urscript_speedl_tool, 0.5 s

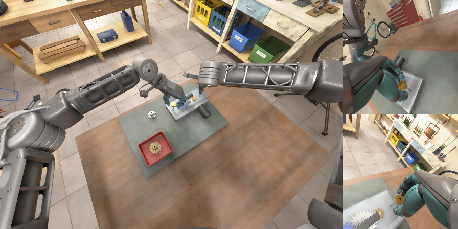R 160 489 392, 0 100 0, 44 0 90, 33, tips 15 22 124, 24 71 125, 7 70 125, -10 40 66. L 10 487 297, -1 100 -1, -100 0 6, 34, tips 15 -22 125, 24 -71 125, 6 -72 126, -10 -40 66. Base. Head -8 64. Camera 597, 0 90 44, 100 0 0

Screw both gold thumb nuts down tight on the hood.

speedl(in_tool([0.000, 0.002, 0.000, 0.02, 0.00, -1.41]), a=5) # right
rq_move(166) # right
set_thumb([0.000, 0.000, 0.000]) # right
set_index([0.000, 0.000, 0.000]) # right
set_middle([0.000, 0.000, 0.000]) # right
set_ring([0.000, 0.000, 0.000]) # right
speedl(in_tool([0.002, -0.001, 0.001, -0.01, 0.01, -1.41]), a=5) # left
rq_move(166) # left
set_thumb([0.000, 0.000, 0.000]) # left
set_index([0.000, 0.000, 0.000]) # left
set_middle([0.000, 0.000, 0.000]) # left
set_ring([0.000, 0.000, 0.000]) # left
set_base([0.000, 0.000, 0.000])
set_head([0.00, 0.00])
